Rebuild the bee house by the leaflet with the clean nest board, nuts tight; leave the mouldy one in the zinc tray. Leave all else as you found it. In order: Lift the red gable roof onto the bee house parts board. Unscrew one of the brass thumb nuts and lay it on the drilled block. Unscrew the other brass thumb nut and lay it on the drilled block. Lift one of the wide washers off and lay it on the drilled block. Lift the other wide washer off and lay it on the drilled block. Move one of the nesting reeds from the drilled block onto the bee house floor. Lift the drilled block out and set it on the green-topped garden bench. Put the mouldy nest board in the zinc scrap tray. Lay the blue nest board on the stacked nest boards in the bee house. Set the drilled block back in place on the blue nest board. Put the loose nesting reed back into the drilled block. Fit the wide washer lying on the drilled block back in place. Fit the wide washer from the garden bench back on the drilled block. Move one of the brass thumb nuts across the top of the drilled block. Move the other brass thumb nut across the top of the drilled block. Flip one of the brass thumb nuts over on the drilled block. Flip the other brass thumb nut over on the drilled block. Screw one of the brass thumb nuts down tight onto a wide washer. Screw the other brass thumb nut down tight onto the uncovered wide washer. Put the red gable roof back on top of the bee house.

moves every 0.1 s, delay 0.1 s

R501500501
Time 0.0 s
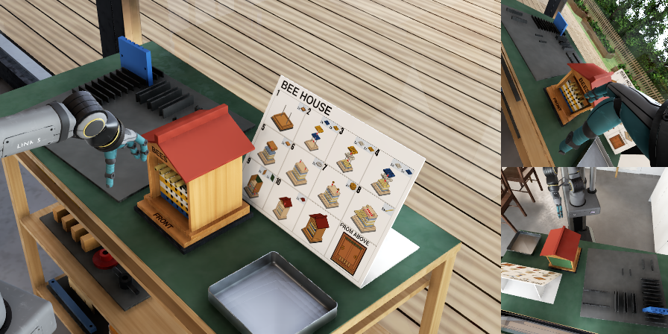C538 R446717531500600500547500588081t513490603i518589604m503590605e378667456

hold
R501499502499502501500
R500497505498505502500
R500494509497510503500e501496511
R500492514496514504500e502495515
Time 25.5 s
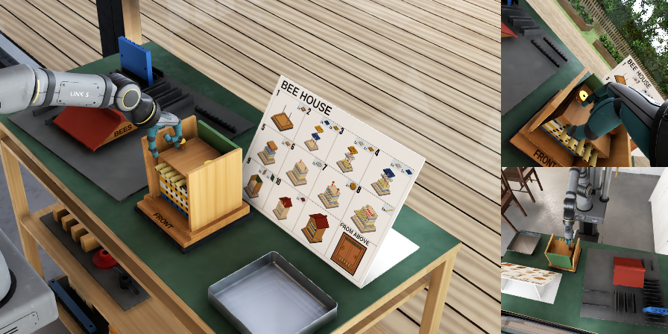C538 R462738577500600500576500565028t513511604i513566605m505537563e390665508

R507500516
R500500519
R491500518i500504500
R484500515
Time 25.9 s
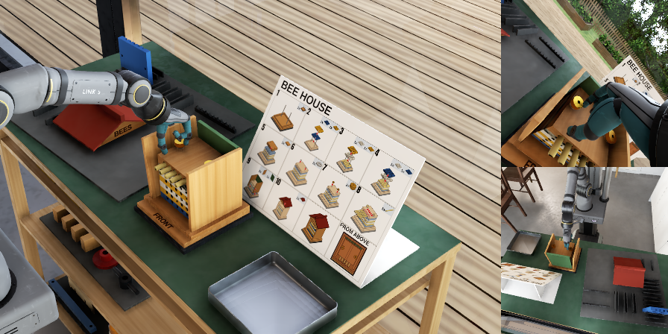C538 R466738581500600499577501564029t513511604i512568605m505537563e394667511

R480500505i502498501
R481500496
R486500488i502493501
R492500482i501491500
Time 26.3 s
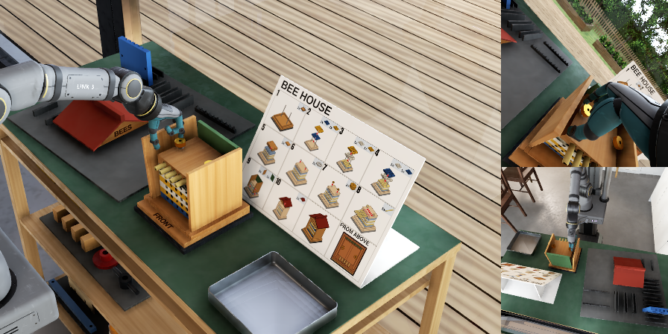C538 R461738584500600500577500564032t513511604i513574605m505537563e392666511

R500500480i500491500
R508499481i499493499
R515500488i498498499
R518499496i499502500
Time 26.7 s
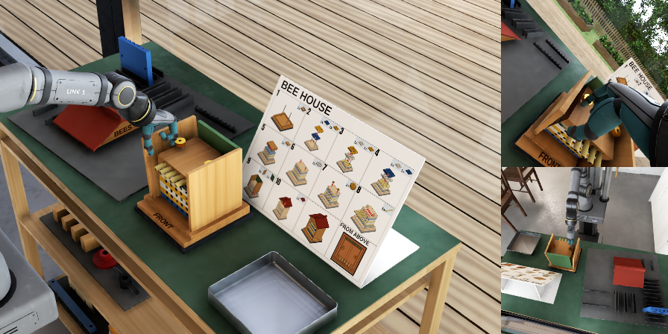C538 R459738578500600500576500565028t513510604i514565606m505537563e388665508

R518500504
R514500510i500503500
R507500516
R500500519i500504500
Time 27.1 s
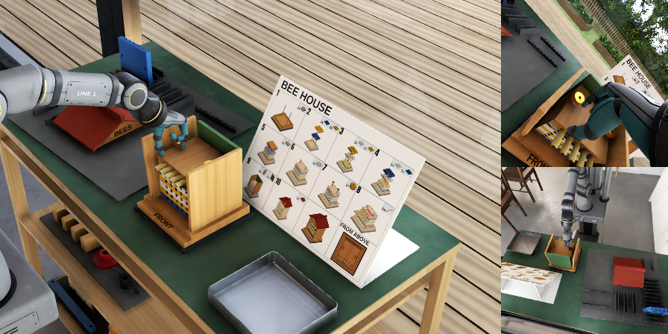C538 R465738578500600500576501564028t513511604i513565605m505537563e392666509

R491500518
R484500515i501503500
R480500505i502499500
R481500496i502495500
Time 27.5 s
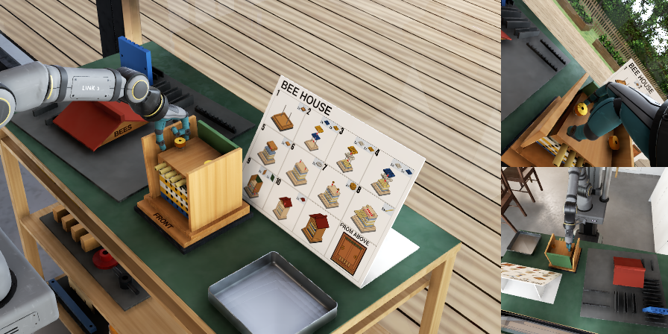C538 R464738584500600500577500564032t513511604i512573605m505537563e394667512

R485500488i502493501
R492500483i501491501
R501500481i499491500
R509499482i499493500
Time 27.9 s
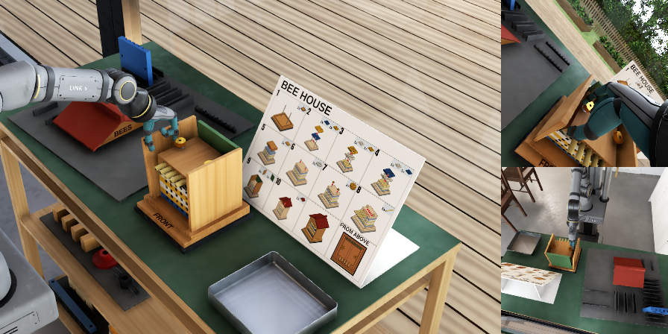C538 R458738582500600500576500565031t513510604i515570606m505537563e389665509

R516500487
R518499495i499501500
R517500504i499503500
R514500510
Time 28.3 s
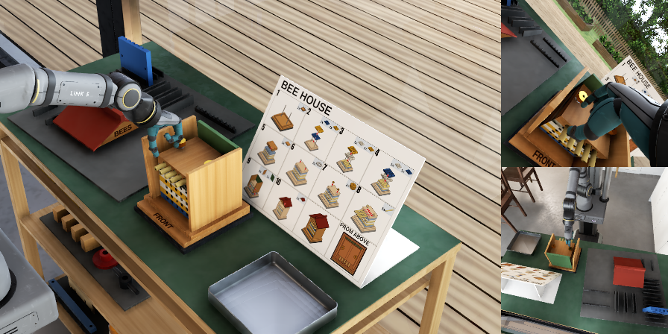C538 R462737577500600500576500565027t513510604i514564606m505537563e390665509

R507500516i500504500
R500500518i500504500
R491500518
R484500514i501502500
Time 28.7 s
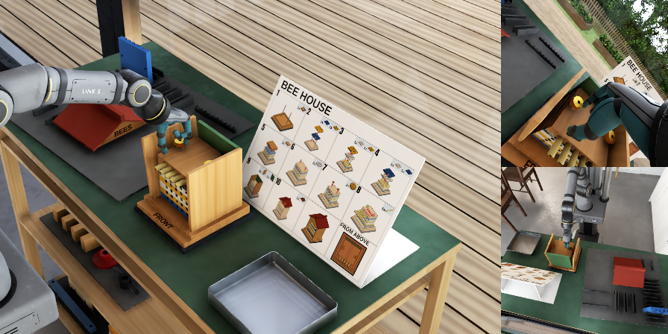C538 R466737581500600499577501564029t513511604i512567605m505537563e394667511

R481500505i502498500
R481500496
R485499488i502493500
R491499483i501491500
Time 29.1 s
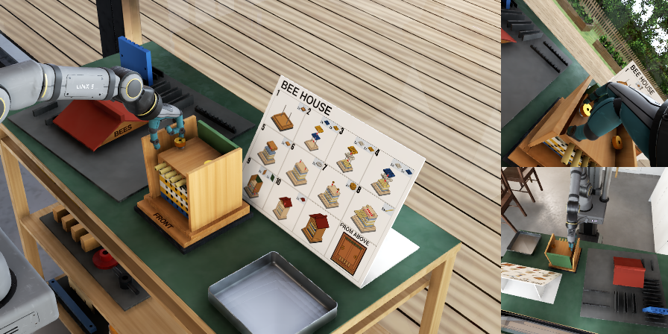C538 R461737584500600500577500564033t513511604i513575605m505537563e391666511

R501499480i500491500
R509500481i499493500
R516500487i498497500
R518500495i499501500
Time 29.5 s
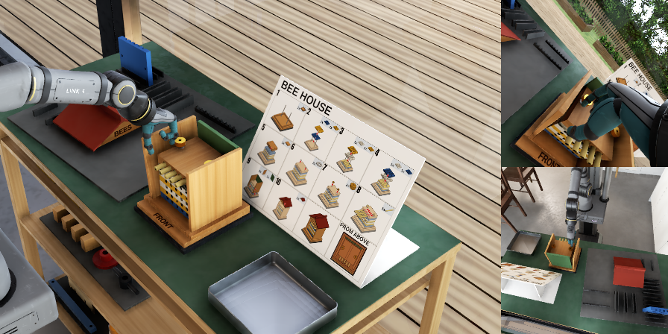C538 R459737578500600500576500565028t513510604i514565605m505537563e388665508

R518500504i499503500
R514500510
R507500516i500502500
R501500518
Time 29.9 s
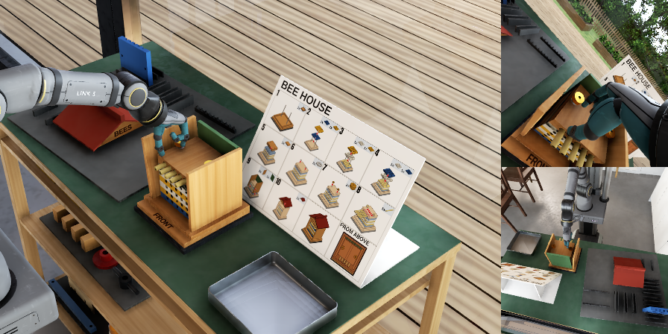C538 R465737578499600500576501564028t513511604i513566605m505537563e392666510

R498500515i501504500
Ri501502500
hold
Ri501497500
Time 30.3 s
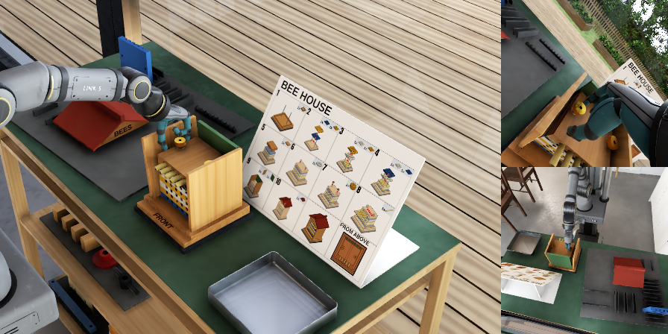C538 R466737583500600500577501564031t513511604i512571605m505537563e394667512

hold
R499500500i501496500
R494500502i501495500
R488500504
R483500501i501494500
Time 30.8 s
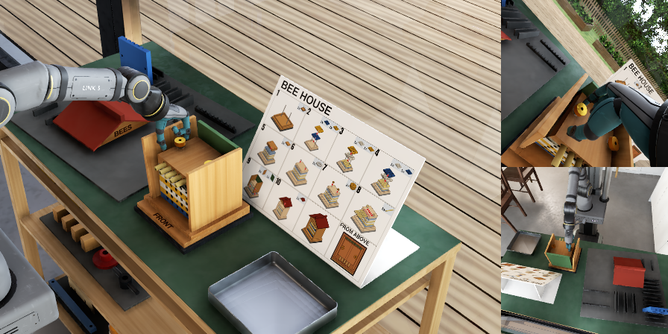C538 R465737584500600500577500564031t513511604i513571605m505537563e394667512

R481500496i501493500
R486500488i500491500
R492499482i499491500
R502499481
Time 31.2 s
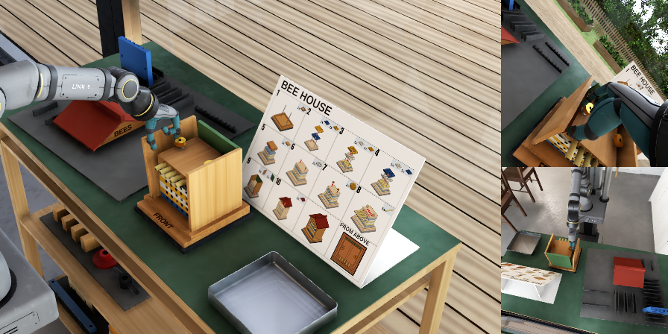C538 R459737583500600500576500565029t513511604i514567605m505537563e390665511

R509499483i499501500
R515500489i500504500
R518500496
R518500504i500503500
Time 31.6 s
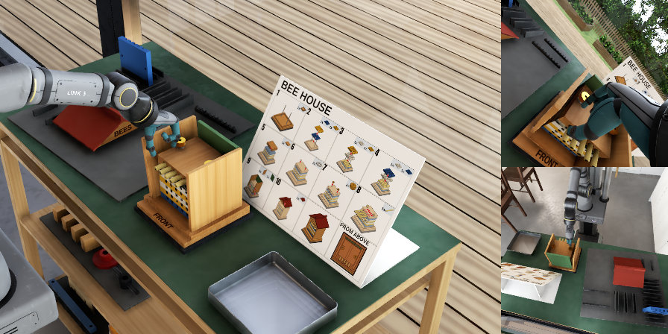C538 R461737577500600500576500564028t513511604i513565605m505537563e388665508

R515500511
R507500516
R500500519i500502500
R491500517
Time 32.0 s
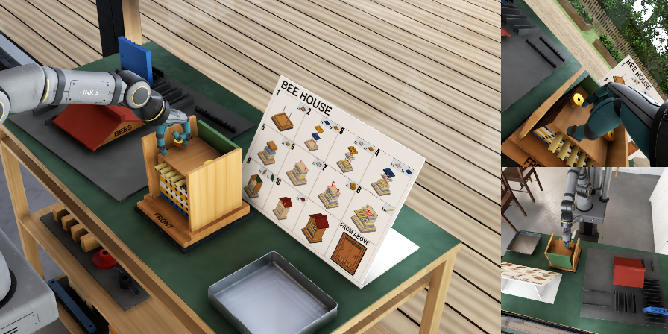C538 R466737579499600500577501564028t513511604i512565605m505537563e393666511

R484499514i501501500
R480500505
R481500497i502495501
R485499488i502493501
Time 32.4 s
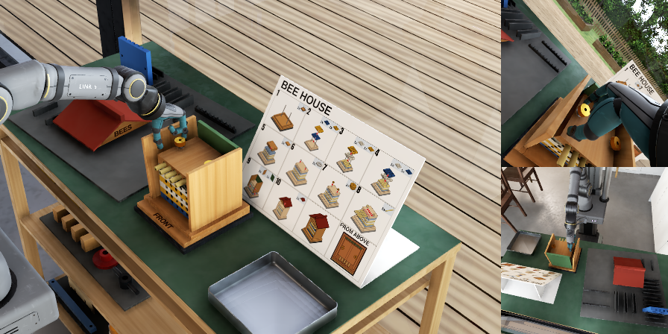C538 R462737584500600500577500564032t513511604i512574605m505537563e392666512

R492499482i501491500
R501500480i500491500
R509500481i499493499
R516500487i498497500
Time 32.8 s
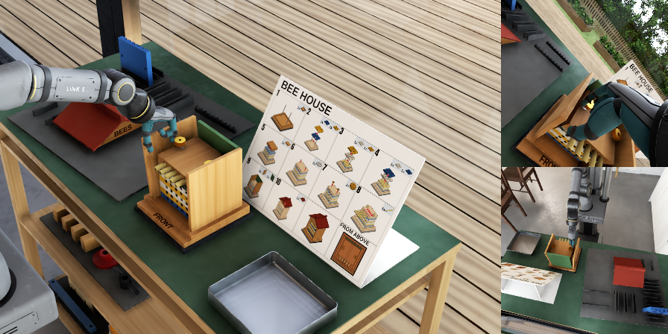C538 R459737580500600500576500565029t513510604i515567605m505537563e388665509

R518499495i499502500
R517500504
R514500511
R507500516i500502500
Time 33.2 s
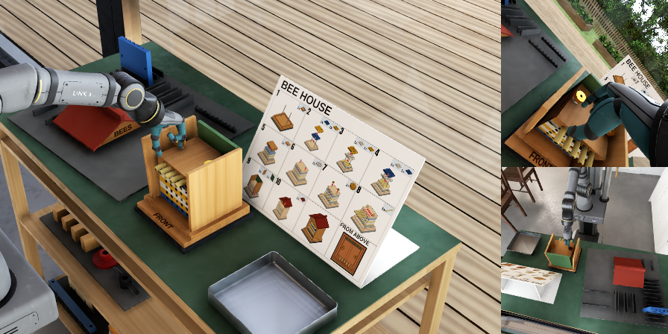C538 R464737577500600500576500564028t513511604i513566605m505537563e390665509

R501500518i500502500
R498500514i500504500
hold
R498500503
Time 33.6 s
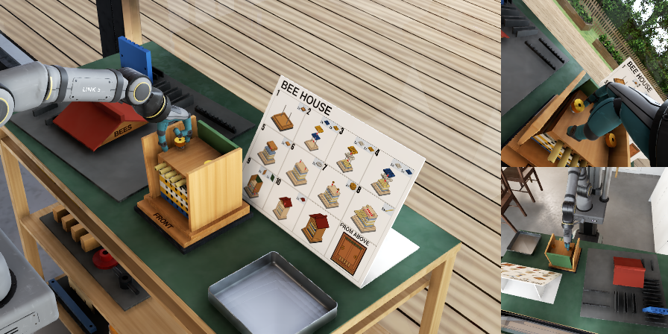C538 R466737582500600500577501564030t513511604i512569605m505537563e394667512

hold
Ri502497500
R498500501
R493500503i501496500
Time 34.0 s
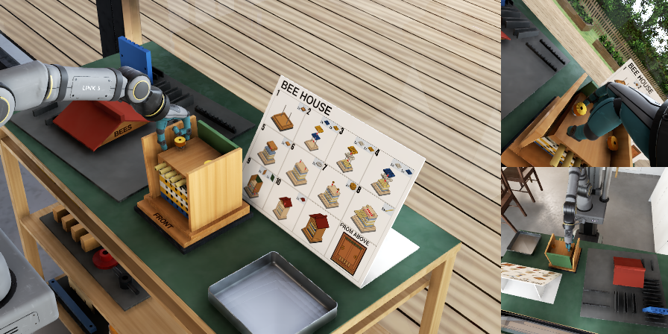C538 R466737583500600500577500564031t513511604i512571605m505537563e394667512

R487500504i501495500
R483500501i500495500
R482499496i500493500
R487499488i500492500
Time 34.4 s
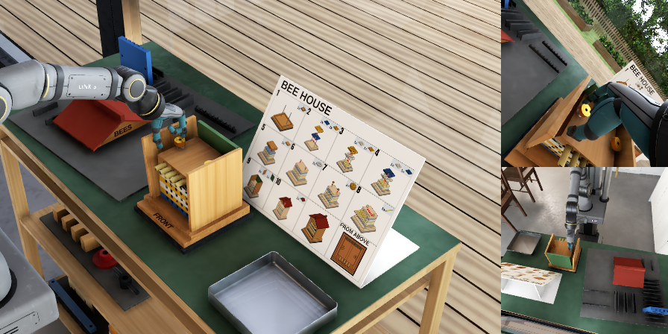C538 R462737585500600500576500564031t513511604i513572605m505537563e392666512

R493499482i500491500
R502499480i499494500
R509499482i499500500
R515500489i499504500
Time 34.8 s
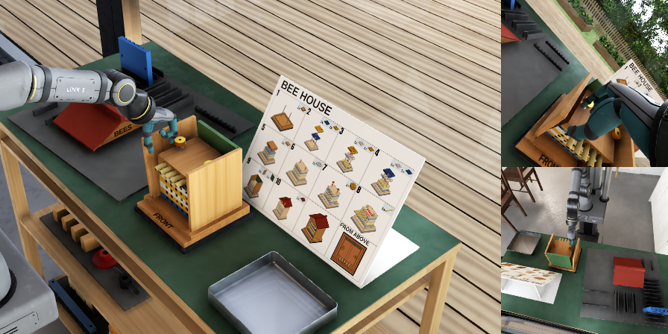C538 R459737580500600500576500565027t513511604i513563605m505537563e388665509

R518500495
R517500504
R514500511
R507500516
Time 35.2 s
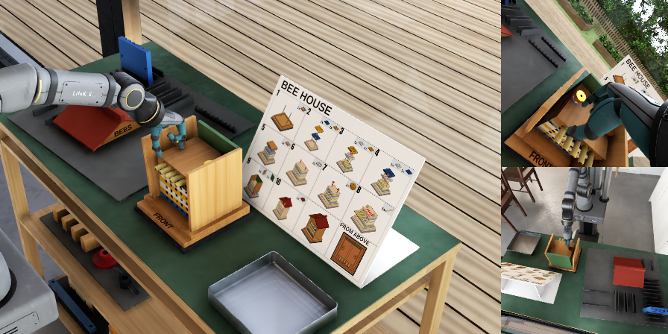C538 R464737577500600500576500564029t513511604i513567605m505537563e390665510

R502500518t499503500i500498500e510504505
R500500516t500505500i501495500
R501501512t500505500i502497500
R502502508t500505500i502499500
